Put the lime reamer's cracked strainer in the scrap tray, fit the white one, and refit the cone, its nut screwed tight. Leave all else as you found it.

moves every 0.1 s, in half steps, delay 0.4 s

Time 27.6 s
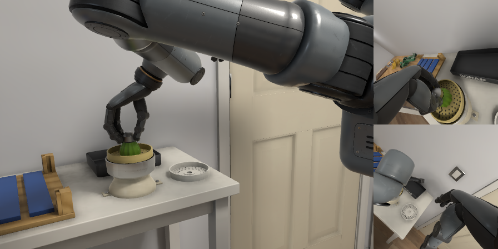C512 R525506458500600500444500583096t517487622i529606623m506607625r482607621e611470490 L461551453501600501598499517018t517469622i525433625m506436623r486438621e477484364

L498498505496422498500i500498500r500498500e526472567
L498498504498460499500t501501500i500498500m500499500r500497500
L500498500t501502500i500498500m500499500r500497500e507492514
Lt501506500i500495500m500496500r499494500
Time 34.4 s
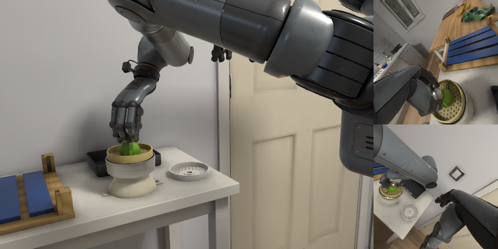C512 R525506458500600500443500583096t517487622i529606623m506607625r482607621e611470490 L461550454500600500546500589038t517480623i526424625m506426624r485428621e482478390

L501500494501610498500
L500500496502610501500
L499500497502610501500
L500500500503610499500
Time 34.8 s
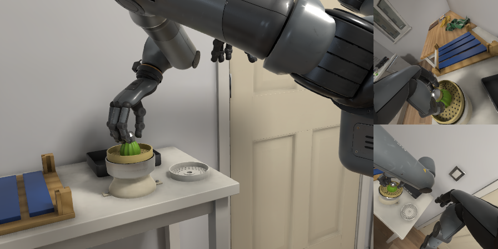C512 R525506458500600500443500583096t517487622i529606623m506607625r482607621e611470490 L461551453501600500585499552037t517480623i526427625m506426625r485427621e481474382

L500498500503612499500
L499498497502610501500
L497498497502604501500
L496500498503596499500
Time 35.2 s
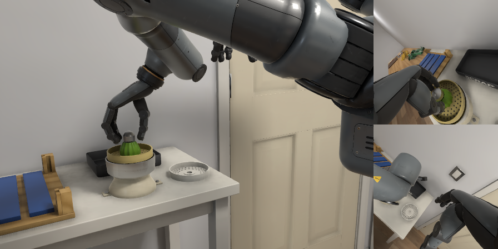C512 R525506458500600500443500582096t517487622i529606623m506607625r482607621e611470490 L460551453501600500598499483037t517480623i526427625m506426625r485427621e479478360

L496500500503586499500e511498476
L495500502503576499500
L495498502503572499500
L497500501500572500500
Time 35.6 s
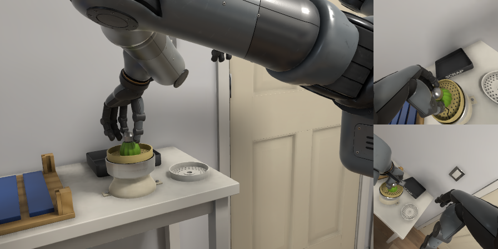C512 R525506457500600500443500582096t517487622i529606623m506607625r482607621e611470490 L460551452500600499557499418037t517480623i526427625m506426625r485427621e482483344

L497500501500572500500
L500498500500574500500e483510536
L500500500500586500500
L502502501500598500500
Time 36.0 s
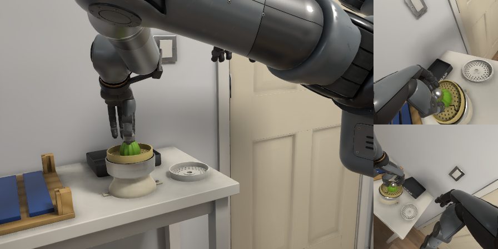C512 R525506458500600500443500583096t517487622i529606623m506607625r482607621e611470490 L459551453500600500498500400037t517480623i526427625m506426625r485427621e482481345

L502498505501606498500
L500500504500608500500t500498500i500503500m500503500r500502500
L501502503500612500500t500492500i499508500m500509500r501508500
L502502501498606499500t500494500i499506500m500506500r501506500
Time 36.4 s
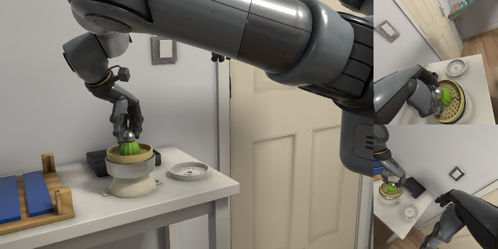C512 R525506458500600500443500582096t517487622i529606623m506607625r482607621e611470490 L459551453500600500436500423037t517480623i526427625m506426625r485427621e478483356

L501500498497572501500t501488498i499506499m500503499r501506500
L499500497497524501500t503473491i499515495m500506497r500504500
L500500496497466501500t505462482i498523491m500510495e500488471
L500498496499416502500
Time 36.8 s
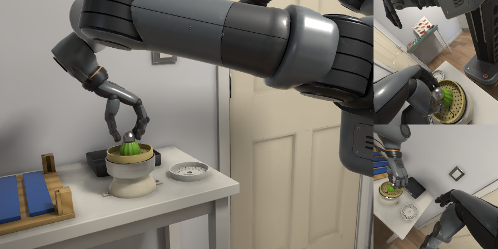C512 R525506458500600500444500583096t517487622i529606623m506607625r482607621e611470490 L460551454501600501401501490025t517474623i525432625m506433625r486433621e476489378

L502498496499392502500t507462480i498526489m500508497
L502496495500390500500t509462480i498527489m500509497e513474396
L503498497500392500500
L503498497500396500500m500510496
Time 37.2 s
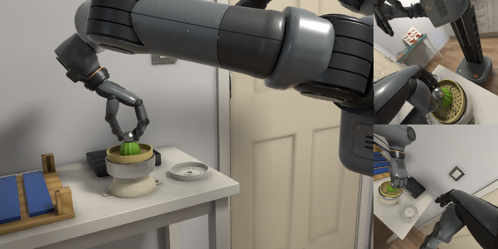C512 R525506458500600500443500582096t517487622i529606623m506607625r482607621e611470490 L459551454500600500406500465017t515468622i525433624m506436622r486436621e475488373

L503498499500406500500
L504498500500420500500t510464481i498525489m500509496
L504498502499426502500t510465482i498525490m500508497
L504498502499426502500
